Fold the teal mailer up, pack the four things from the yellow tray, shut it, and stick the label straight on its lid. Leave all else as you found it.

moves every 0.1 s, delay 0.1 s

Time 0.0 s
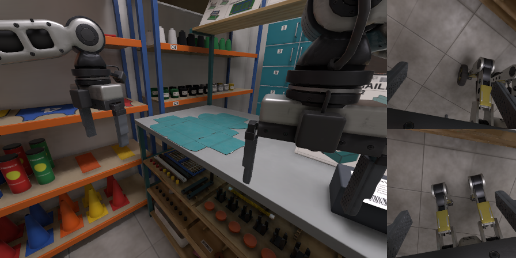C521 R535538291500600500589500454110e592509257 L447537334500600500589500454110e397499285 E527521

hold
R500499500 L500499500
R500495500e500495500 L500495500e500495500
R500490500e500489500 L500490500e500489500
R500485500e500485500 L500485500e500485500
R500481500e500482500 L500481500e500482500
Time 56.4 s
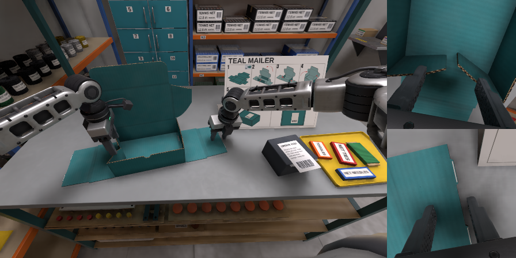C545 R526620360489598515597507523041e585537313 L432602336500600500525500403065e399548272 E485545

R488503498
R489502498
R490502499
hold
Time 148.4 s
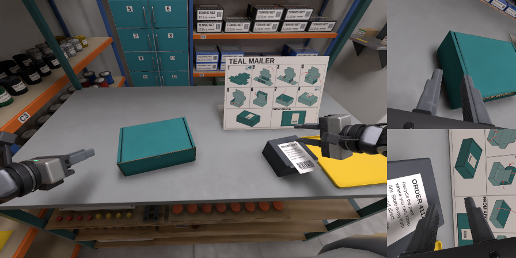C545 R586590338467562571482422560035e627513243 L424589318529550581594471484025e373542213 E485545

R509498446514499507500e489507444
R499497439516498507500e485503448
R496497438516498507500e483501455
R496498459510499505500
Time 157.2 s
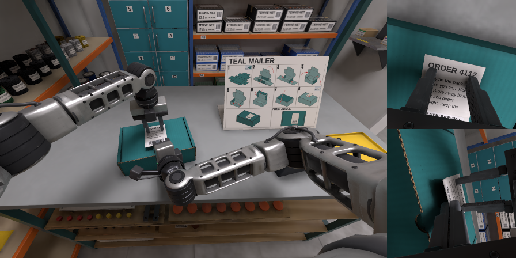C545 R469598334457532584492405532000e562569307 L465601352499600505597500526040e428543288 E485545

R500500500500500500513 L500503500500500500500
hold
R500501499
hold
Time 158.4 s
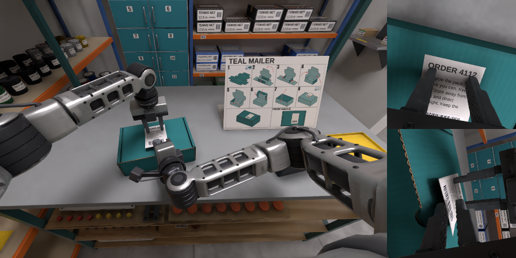C545 R471596331456532584492405531013e563569307 L465601352499600505597500526040e428543288 E485545

R513498484501500500500e507501499 L500500499
R523494482503500501500e516499498 L501493498
R532491480505500502500 L503488492
R536490478506500502500 L506490481
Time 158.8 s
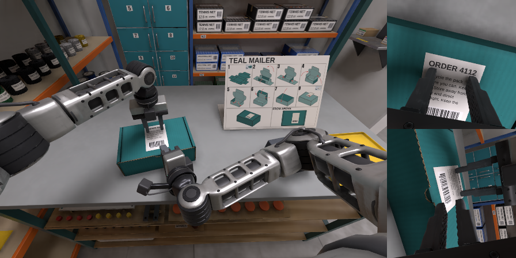C545 R479594323456529585492405529013e567569305 L465598351499600505597500526040e428543287 E485545

R530492482505501501500 L506501476
R515496491 L503512485
L501512494
R500501501500500500500 L501499497
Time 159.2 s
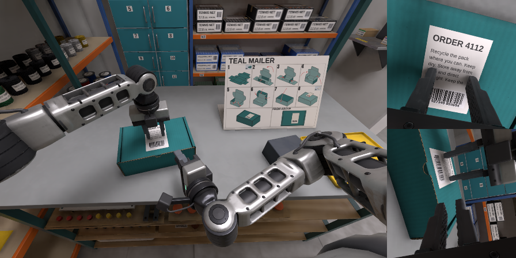C545 R489591317456524587494403524013e576569303 L467600344499600505597500526040e422545286 E485545

L502488492
L505491481
L506501477
L504511485
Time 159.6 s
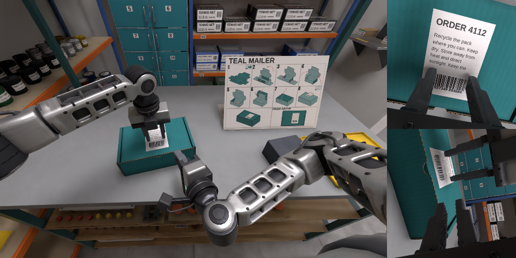C545 R489592317456524587494403524013e577569303 L469597338499600505597500526040e419545284 E485545

L502515494e499505498
hold
hold
hold
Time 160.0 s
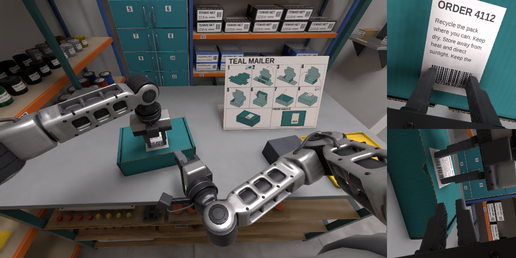C545 R489592318456524587494403524013e576569303 L469601336499600505597500526040e418547283 E485545

R500500500500500500527 L494486498500500499500
L484471495501500498500
L466473490504500496500
R500500500 L450486484506499494500
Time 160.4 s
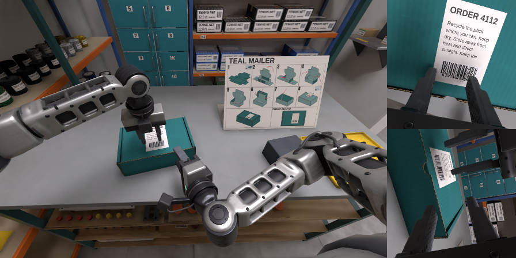C545 R489592317456524587494403524040e576569302 L464593334501600507597497526040e414545282 E485545

L442492481507499493500e444500456
L446493482506500494500e452497455
L467496489504500497500e473498471
L489499497501500499500e491498490
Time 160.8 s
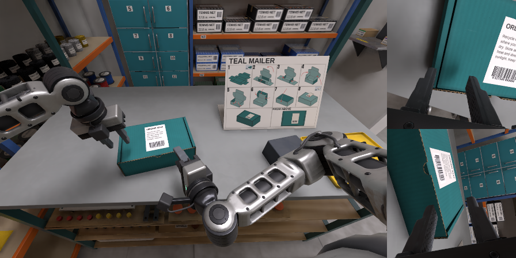C545 R489592318456524587494403523040e577569303 L441590327510598517596486526040e391544265 E485545

L500501500e500500500
Le501500501
hold
hold
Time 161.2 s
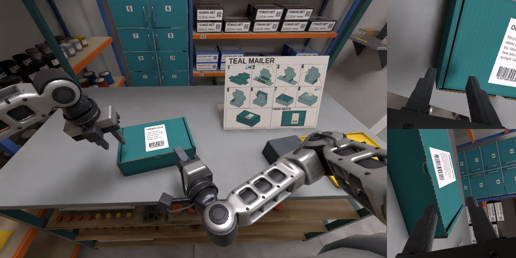C545 R489592318456524587494403523040e577569302 L441590326510598517596486526040e389544262 E485545

hold
hold
L500501501
hold
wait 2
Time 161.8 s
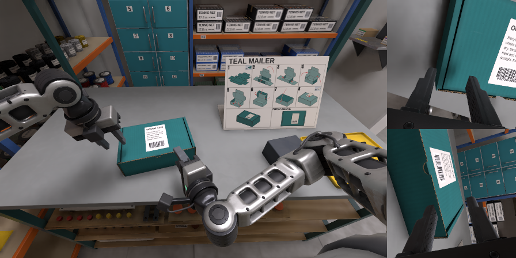C545 R489592317456524587494403524040e577569302 L441590326510598517596486526040e389544262 E485545

hold
hold
hold
hold
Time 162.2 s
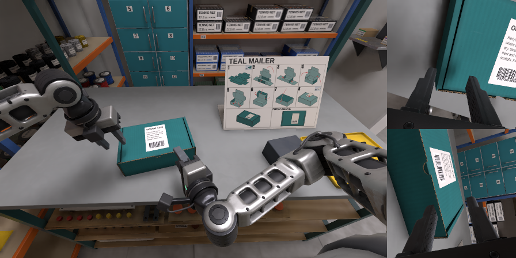C545 R489592317456524587494403524040e577569302 L441590326510598517596486526040e389544262 E485545

hold
hold
hold
hold
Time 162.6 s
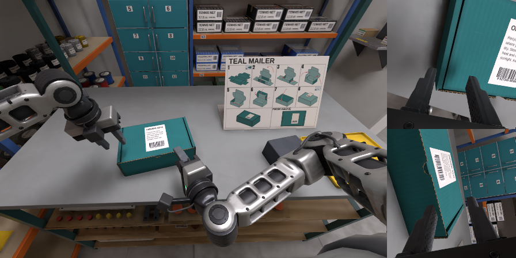C545 R489592317456524587494403524040e577569302 L441590326510598517596486526040e389544262 E485545

done
